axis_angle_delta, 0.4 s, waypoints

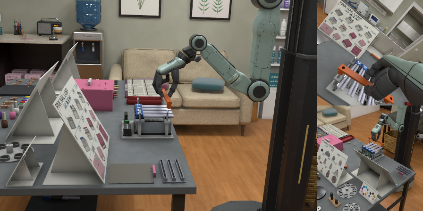R 489 6 177, 5 0 -100, 100 0 5, 15, tips 19 37 148, 31 71 150, 8 72 150, -13 51 67. Base. Camera 677 1608 577, -10 -96 -27, -100 9 4

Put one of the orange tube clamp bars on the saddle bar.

position: -0.1 0.0 -0.3; rotation: 0.22 0.97 0.14 0.4; gripper: 0.0; thumb: 0.1 1.3 -0.4; index: -0.2 -0.8 -0.3; middle: 0.0 -0.7 -0.3; ring: 0.0 0.0 0.0
base: 0.0 0.0 0.0
